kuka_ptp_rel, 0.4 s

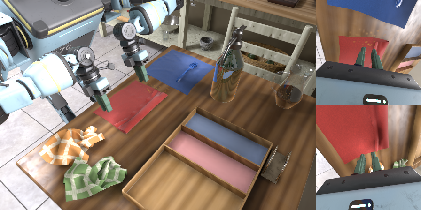R joints 124 39 -90 131 65 -91 2, 461 -131 817, 40 -1 -92, 92 0 40, 19. L joints 133 30 -99 128 -111 85 10, 459 87 818, 40 0 -92, 92 0 40, 19. Torso joints 280. Base. Camera 991 -496 1446, -43 56 -71, 79 61 0

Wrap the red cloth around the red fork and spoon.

R: PTP_REL {A1 0.00, A2 -0.25, A3 3.04, A4 -2.49, A5 12.55, A6 -1.41, A7 -2.07}
R: GRIP(21.8)
L: PTP_REL {A1 -0.50, A2 0.14, A3 3.15, A4 -2.75, A5 12.28, A6 0.61, A7 -4.34}
L: GRIP(21.8)
